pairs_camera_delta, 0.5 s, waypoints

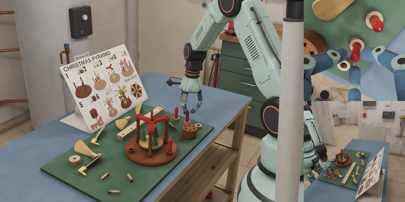R 154 38 1412, -7 93 36, 54 -27 80, 23, tips 0 -20 146, 17 9 146, -16 10 146. Base. Camera 738, 2 -90 -44

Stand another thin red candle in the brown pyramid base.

position x=+0 y=+12 z=+5 rotation rx=+0.1 ry=+0.0 rz=+0.0 grip=-5 thumb thumb_x=+0 thumb_y=+4 thumb_z=+0 index index_x=-4 index_y=-1 index_z=+0 middle middle_x=+4 middle_y=-2 middle_z=+0 | base forward=+0 left=+0 turn_left=+0.0
